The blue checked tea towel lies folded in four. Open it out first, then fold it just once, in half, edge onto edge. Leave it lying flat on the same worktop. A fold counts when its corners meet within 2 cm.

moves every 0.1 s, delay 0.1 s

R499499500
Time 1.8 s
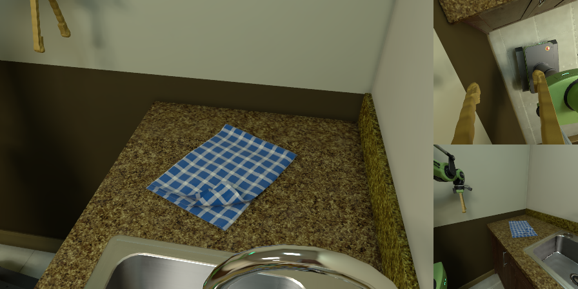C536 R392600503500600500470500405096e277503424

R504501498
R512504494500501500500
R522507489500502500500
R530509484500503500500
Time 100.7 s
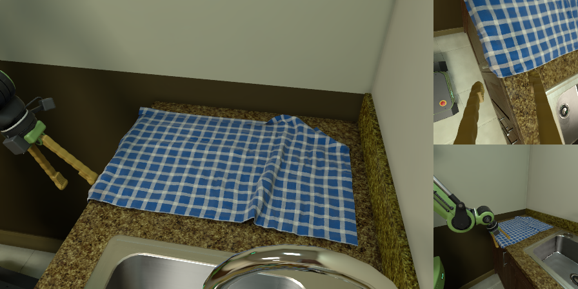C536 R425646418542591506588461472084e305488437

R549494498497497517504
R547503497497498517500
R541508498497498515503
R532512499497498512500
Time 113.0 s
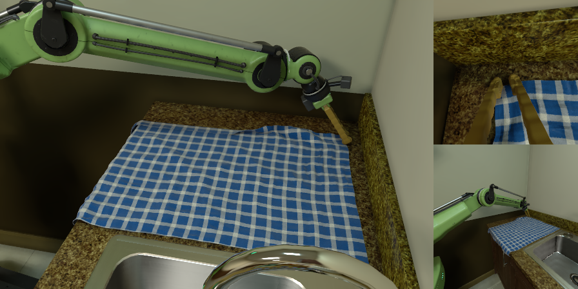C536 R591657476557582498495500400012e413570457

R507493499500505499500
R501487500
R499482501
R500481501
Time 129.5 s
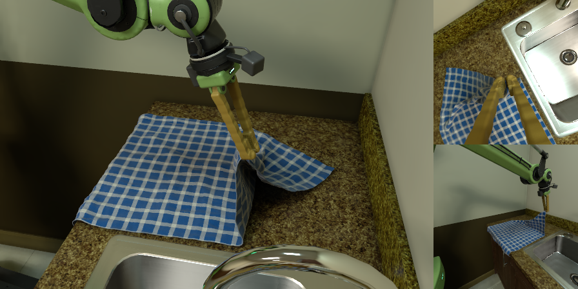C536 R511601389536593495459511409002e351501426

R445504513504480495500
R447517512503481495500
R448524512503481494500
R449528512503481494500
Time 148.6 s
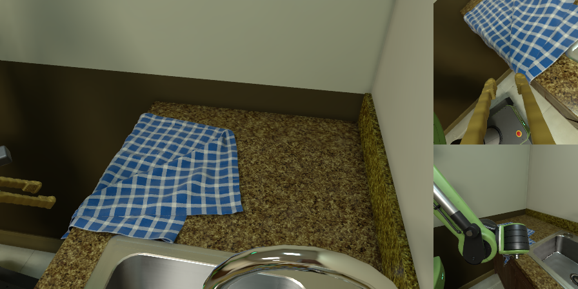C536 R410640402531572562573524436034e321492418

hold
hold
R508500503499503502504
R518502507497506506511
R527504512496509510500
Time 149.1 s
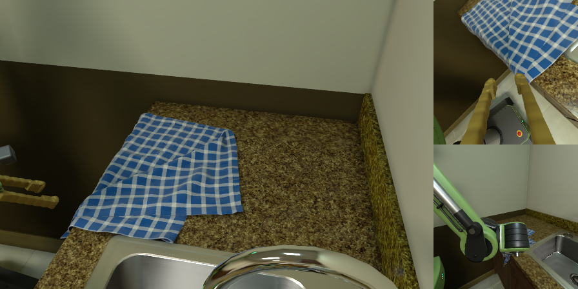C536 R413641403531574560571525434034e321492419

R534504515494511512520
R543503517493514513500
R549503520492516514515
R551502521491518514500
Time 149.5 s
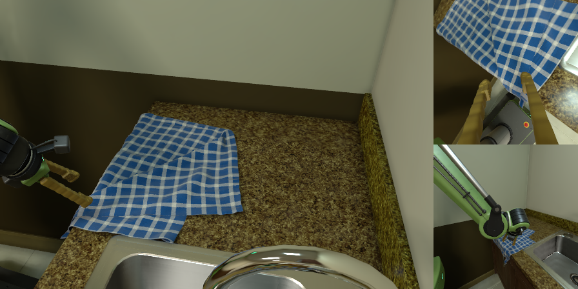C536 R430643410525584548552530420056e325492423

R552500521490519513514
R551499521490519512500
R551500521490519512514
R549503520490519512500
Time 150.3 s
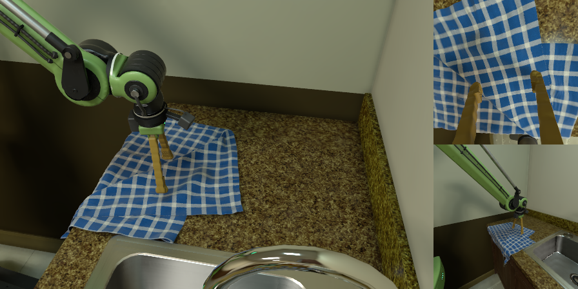C536 R472647426506599511494511401089e351501432

R523511510494511503504
R518508507495508502500
R514506506496506502500
R507502504
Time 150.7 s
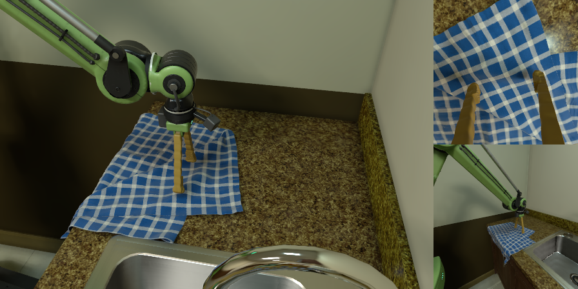C536 R482652430501600501479501402096e363507436

R501499501
hold
R500499500500500500500
R500500501
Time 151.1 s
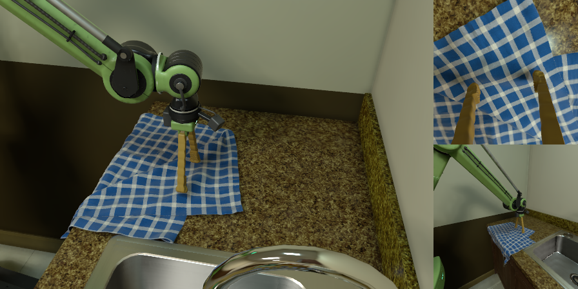C536 R483653431500600500477500403096e366509436

R499507501
R499515502
R500516502
R502512501
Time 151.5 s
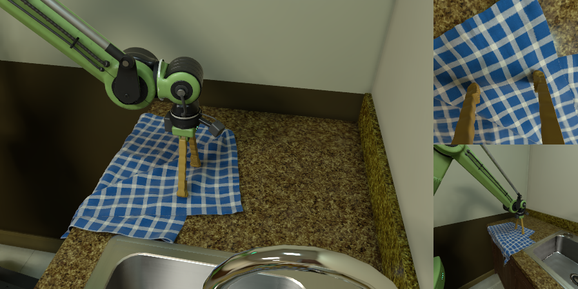C536 R483657431500600500477500403096e368510436

R509505500500499500500
R518502499
R526502498500498500500
R531502498500497500500
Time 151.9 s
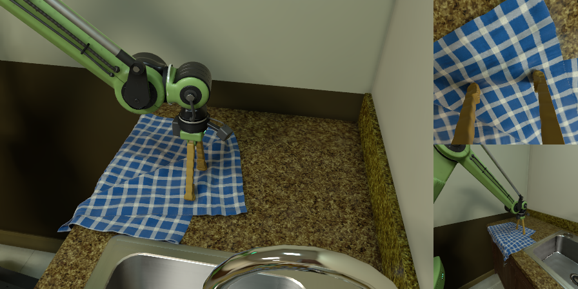C536 R488659431500600500478500402096e372513436

R534502497500497500500
R534502497500497499500
R531502497500497499500
R527502498500498499500
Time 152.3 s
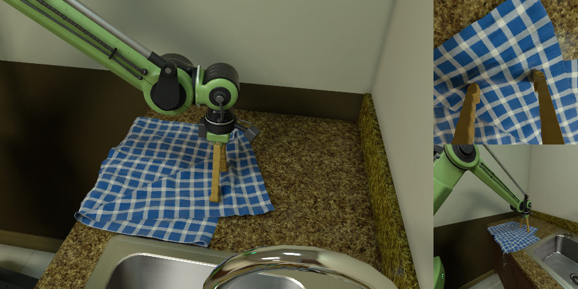C536 R503659430499600500483500402096e380520436

R522502498
R517501499500499499500
R509495499
R503487500
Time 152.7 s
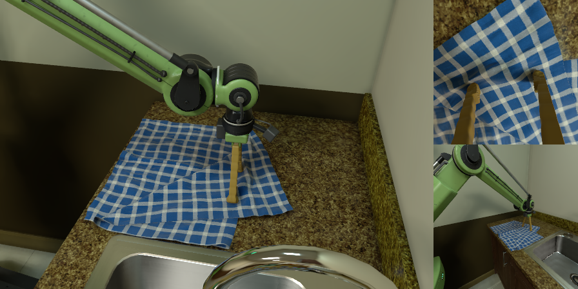C536 R511659429499600500484500401096e386525435

R499480500
R499478500
R500481500
R499486500
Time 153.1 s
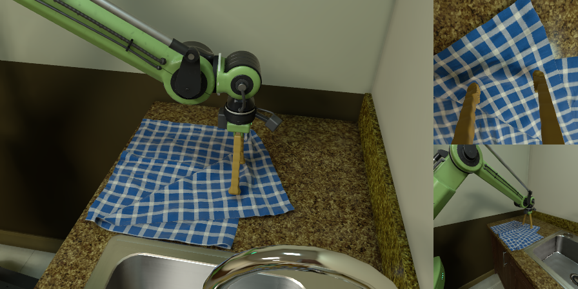C536 R512651429500600500484500401096e384523435

R499491501
hold
hold
hold
R493496508500505500500
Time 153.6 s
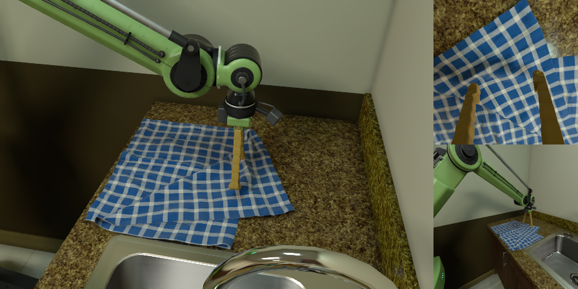C536 R512649429500600500484500401096e382522435

R487493517500512500500
R480490527500519500500
R475489534500524500500
R469490540500528500500
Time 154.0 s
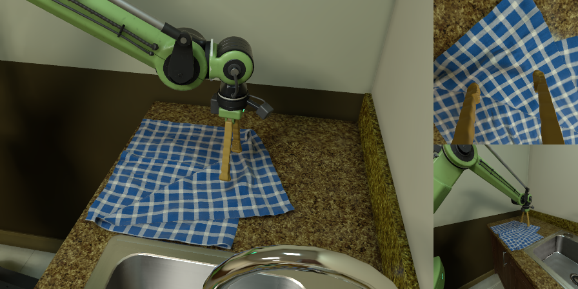C536 R507646436500600500468500405096e378518438

R465492545501532500500
R464496548501533500500
R464498548500533500500
R465500547500533501500
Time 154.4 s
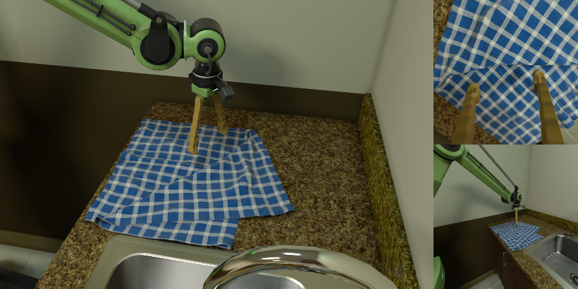C536 R493644455501600500429500430096e367510445

R467503544501532501500
R471508539501529500500
R474511534501525500500
R478512528501522501500
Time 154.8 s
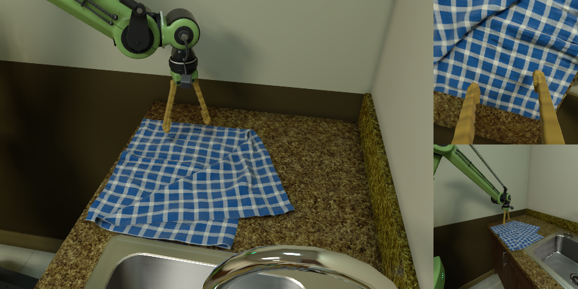C536 R478646474501600499405500470096e360506452

R482512523501518501500
R486510518501514500500
R489507514501510500500
R494503508500506501500
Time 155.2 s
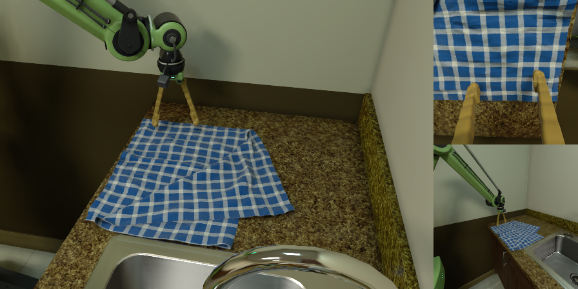C536 R471651484500600500400500498096e359506456

hold
R499499500
hold
R499500501
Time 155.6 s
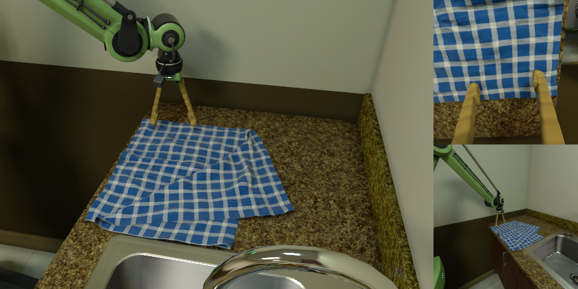C536 R469652486500600500400500503096e359506457

R499505501
R498510500
R498513500
R499513500
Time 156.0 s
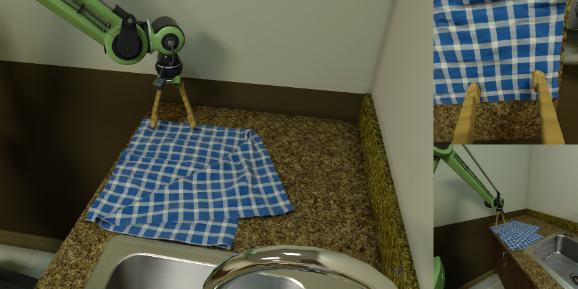C536 R469655486500600500400500503096e360507457

R499510500
R499507502
R502503509500501499500
R507502517500503500500
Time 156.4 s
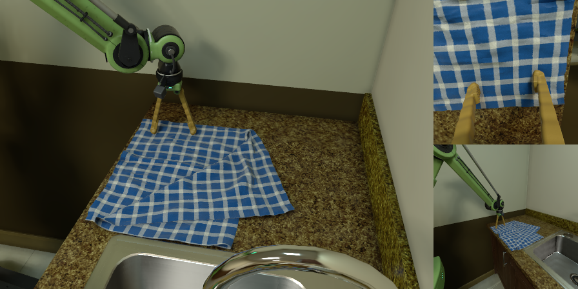C536 R469659486500600500400500503096e363509458

R509502519501503500500
R507501516501503499500
R503495510
R501487505
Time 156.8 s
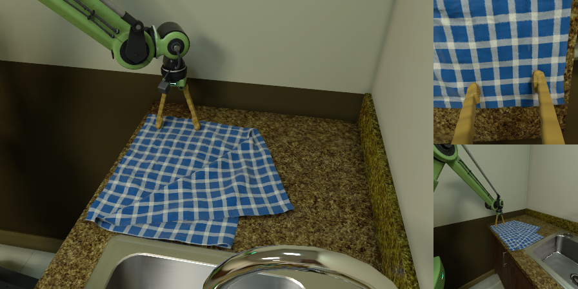C536 R472659493500600500400500507096e365510461

R499479501
R499477501
R499481501
R499485500
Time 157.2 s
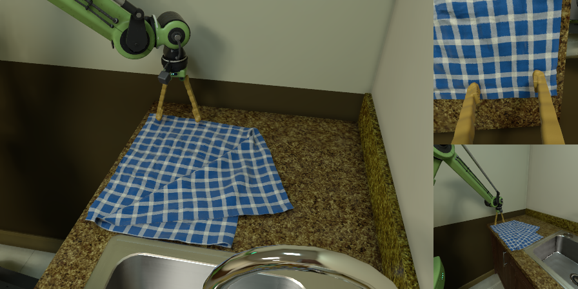C536 R472652494500600500400500508096e361508460

R499491500
hold
hold
hold
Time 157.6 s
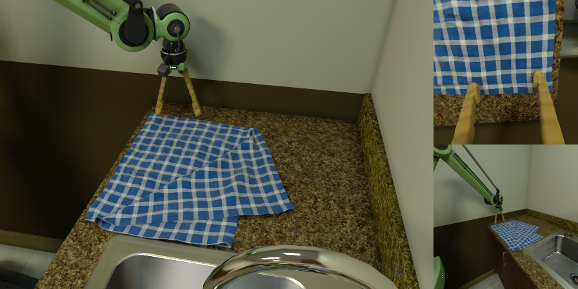C536 R472648494500600501400500508096e359506459

hold
hold
R499499501
R499499502
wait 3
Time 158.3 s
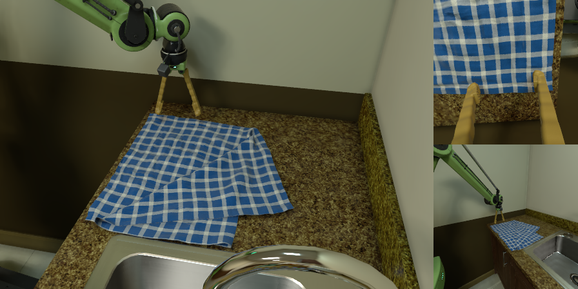C536 R472648494500600501400500508096e359507459

R505497493500497501500
R512495485501494501494
R518494477502492502500
R522492471503490503489
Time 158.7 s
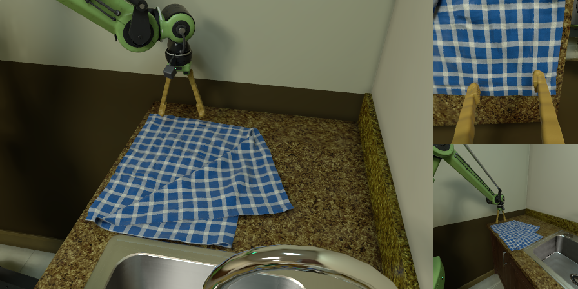C536 R476647490499600502400499502095e361507458

R527491465503487503500
R531492461503485503494
R533493458504485503500
R534496458504485502493
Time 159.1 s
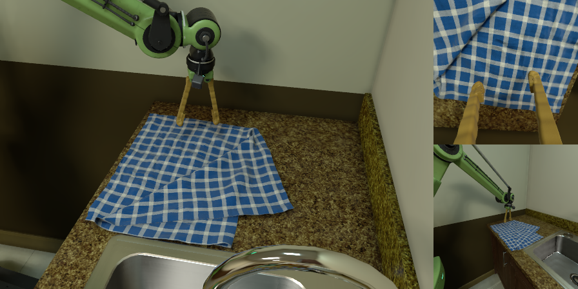C536 R489644474493600506402494481079e368511452

R533497457504485502500
R533498458505485502493
R534499457505485502500
R534500457505484502493
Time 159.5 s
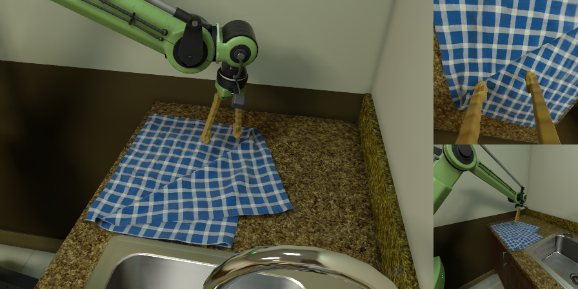C536 R504643455487598512409493459068e380520444

R533501458505484502500
R533502458505485502494
R531504460505486501500
R529507463505487501496
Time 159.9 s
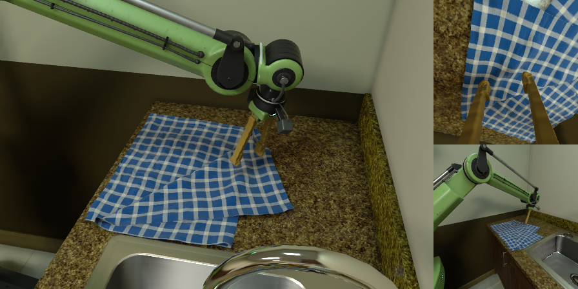C536 R519644436479596516422494438058e394534435

R526508467505488500500
R523509471504489500497
R519508475503491500500
R516507479503493500500
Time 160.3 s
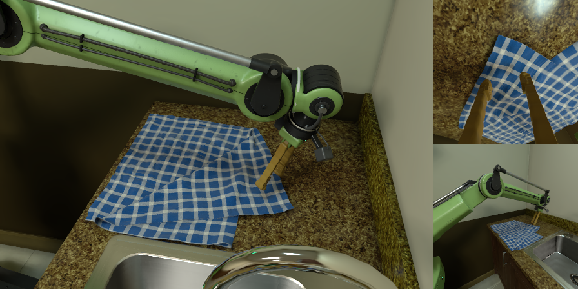C536 R531648422475595519434498425052e406553427

R513505484503494500500
R509503489502495500500
R505502494
hold
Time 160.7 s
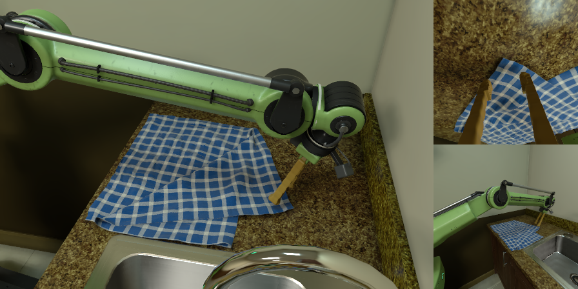C536 R536651415472594521441501419052e412567422

hold
hold
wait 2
R501498500
R501497500
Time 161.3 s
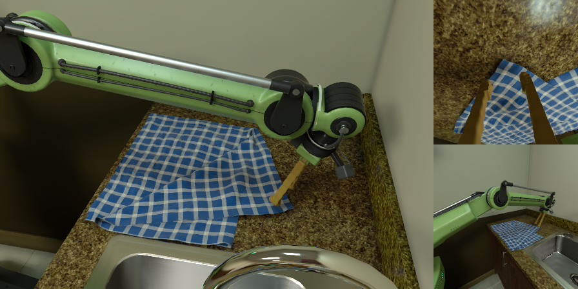C536 R536651415473594521441501420052e412568422

hold
hold
hold
R500504497
R498510495
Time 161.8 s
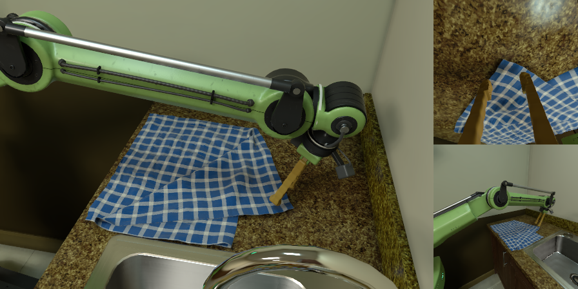C536 R536651415473594521441500420052e412568422

R498513495
R499511497499500500500
R500509499
R501506500500500500488
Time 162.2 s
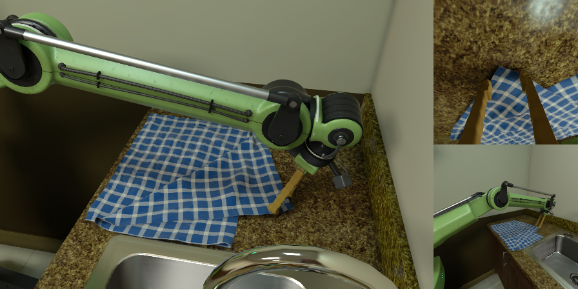C536 R535656413473594520440500420052e412568421

R501503501
R501500501500500500479
R501500501
R501500501500500500490
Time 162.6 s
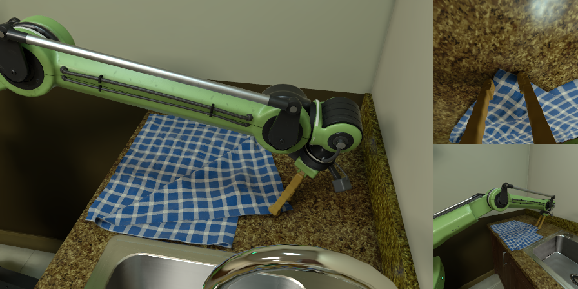C536 R536658413473594521440500420038e413570421

R501500501499500500490
R501500501499500500490
R501500502500500500490
R501500501500500500491
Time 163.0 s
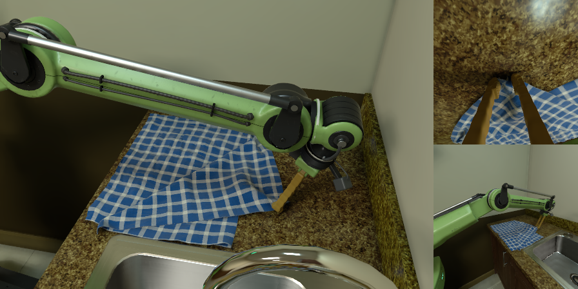C536 R536658414473594520441500420019e413570421

R501500501500500500492
R501500501500500500494
R501500501499500500495
hold
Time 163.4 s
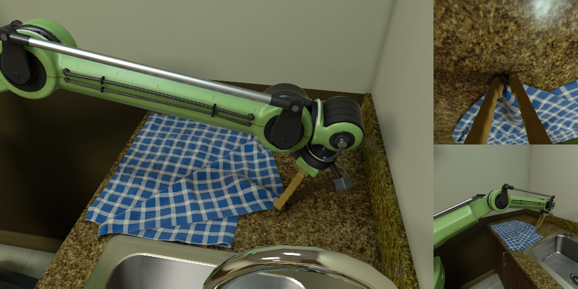C536 R536658414472594521441500420008e413571422

hold
hold
hold
hold
R497491505499501498500
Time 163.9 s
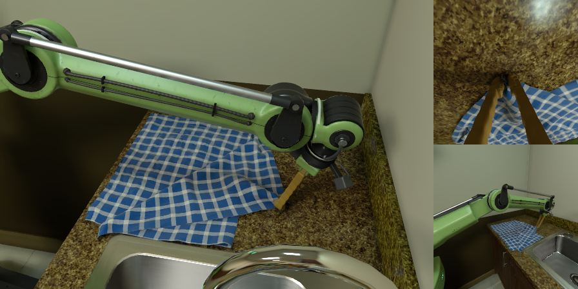C536 R537658414472594520441500420007e414571422

R493482509498502496500
R489474512497502494500
R488473513496502494500
R486471515496502494500
